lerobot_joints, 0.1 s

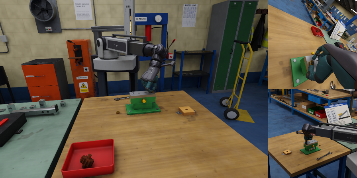R joints -46 87 117 -36 -79 79, 564 390 96, -1 -1 -100, 88 -48 -1, 5, tips 16 29 105, 19 65 104, 7 32 70, -8 28 65, -17 31 57. Torso joints 709. Base. Camera 1295 414 394, -92 -15 -36, -15 99 -2
{"j1.pos": -46.1, "j2.pos": 87.0, "j3.pos": 116.6, "j4.pos": -36.0, "j5.pos": -79.1, "j6.pos": 79.1, "grip.pos": 5, "thumb_x.pos": 16.1, "thumb_y.pos": 28.5, "thumb_z.pos": 104.6, "index_x.pos": 19.0, "index_y.pos": 64.8, "index_z.pos": 104.3, "middle_x.pos": 7.0, "middle_y.pos": 32.4, "middle_z.pos": 69.5, "ring_x.pos": -7.8, "ring_y.pos": 28.5, "ring_z.pos": 64.8, "little_x.pos": -17.2, "little_y.pos": 30.9, "little_z.pos": 56.8, "t1.pos": 708.7, "forward.pos": 0.0, "left.pos": 0.0, "turn_left.pos": 0.0}

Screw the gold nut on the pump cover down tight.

{"j1.pos": -43.5, "j2.pos": 86.8, "j3.pos": 78.3, "j4.pos": -30.0, "j5.pos": -63.9, "j6.pos": 56.6, "grip.pos": 5, "thumb_x.pos": 16.2, "thumb_y.pos": 29.7, "thumb_z.pos": 104.1, "index_x.pos": 18.0, "index_y.pos": 65.8, "index_z.pos": 105.3, "middle_x.pos": 7.0, "middle_y.pos": 33.4, "middle_z.pos": 80.5, "ring_x.pos": -7.8, "ring_y.pos": 29.5, "ring_z.pos": 70.8, "little_x.pos": -17.2, "little_y.pos": 30.9, "little_z.pos": 61.8, "t1.pos": 708.7, "forward.pos": 0.0, "left.pos": 0.0, "turn_left.pos": 0.0}
